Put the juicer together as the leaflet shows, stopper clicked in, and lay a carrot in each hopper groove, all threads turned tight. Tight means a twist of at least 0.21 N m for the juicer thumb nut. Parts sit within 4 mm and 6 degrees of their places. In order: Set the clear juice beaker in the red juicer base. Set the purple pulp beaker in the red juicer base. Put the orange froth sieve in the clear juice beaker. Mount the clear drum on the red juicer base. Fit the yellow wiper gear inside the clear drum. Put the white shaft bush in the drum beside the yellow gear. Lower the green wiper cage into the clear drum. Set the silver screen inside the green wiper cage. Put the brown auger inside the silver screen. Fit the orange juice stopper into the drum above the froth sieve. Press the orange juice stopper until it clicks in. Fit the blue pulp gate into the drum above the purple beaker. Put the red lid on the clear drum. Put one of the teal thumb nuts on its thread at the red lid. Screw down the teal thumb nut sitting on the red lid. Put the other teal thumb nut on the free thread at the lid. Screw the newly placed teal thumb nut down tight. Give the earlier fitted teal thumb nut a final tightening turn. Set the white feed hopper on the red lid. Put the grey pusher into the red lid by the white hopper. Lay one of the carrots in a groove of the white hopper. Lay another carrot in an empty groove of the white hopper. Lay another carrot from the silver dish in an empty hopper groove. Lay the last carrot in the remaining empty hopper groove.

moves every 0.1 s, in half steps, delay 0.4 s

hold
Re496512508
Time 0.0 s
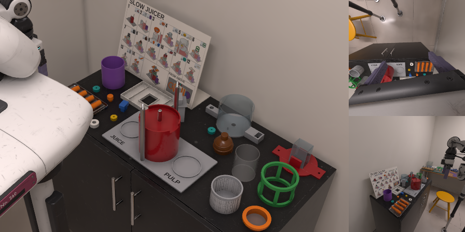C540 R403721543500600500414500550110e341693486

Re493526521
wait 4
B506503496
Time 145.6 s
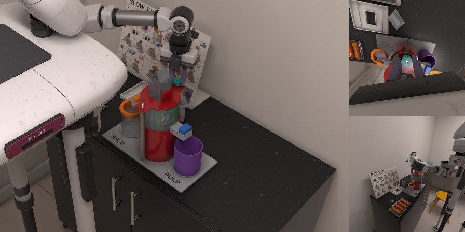C540 R511751584499600500590501456027e422705593

R497500500500622500500e498498499
R499500502500622500500e498496499
R499500502502622501500
R499500502502622501500e500500500
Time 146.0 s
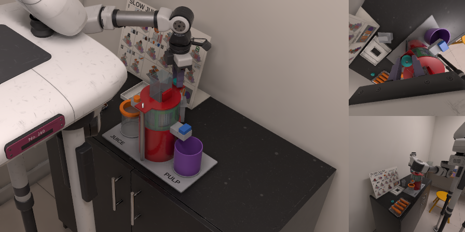C540 R511751584499600500534500406027e423706594

R499500502500622500500e498498499
R499500502500620500500e500502500
R499500502500620500500e498496499
R499500502500622500500
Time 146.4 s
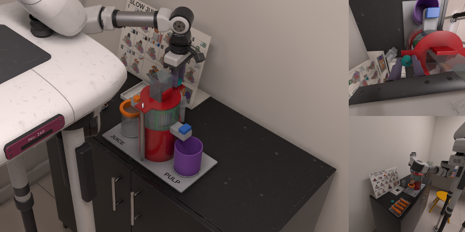C540 R511751584499600500439500421027e423707594

R499500502500622500500e498498499
R499500502500622500500e498496499
R500500500500622500500e502506501
R500500500500622500500e500500500
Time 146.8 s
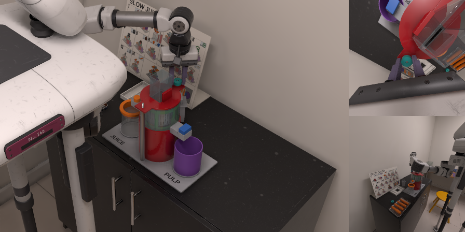C540 R511751584500600500400500496027e423707594

R500500500500622500500e500500500
R500500500500614500500
R500500500500574500500
hold
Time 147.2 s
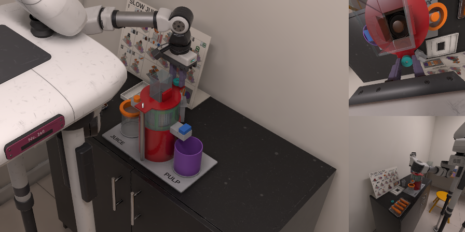C540 R511751584500600500434500575027e423708594

hold
R500500500500500500500
hold
R500500500500500500510
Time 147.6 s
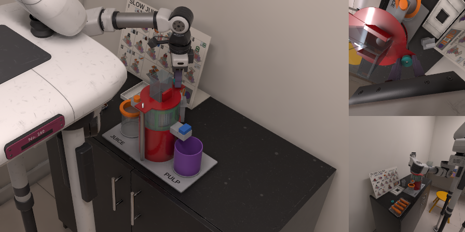C540 R511751584500600500493500600027e423710594

R500500500500500500508
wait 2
R500500500500492500500
R500500500500450500500
R500500500500406500500
R500500500500384500500
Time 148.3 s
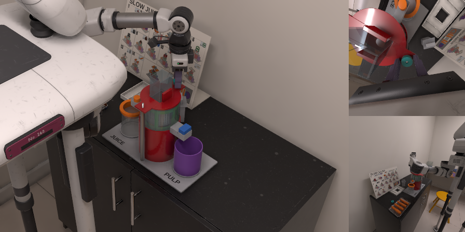C540 R511751584500600500494500600035e423710594

R500500500500380500500
R500500500500378500500
R500500500500378500500
R500500500500378500500
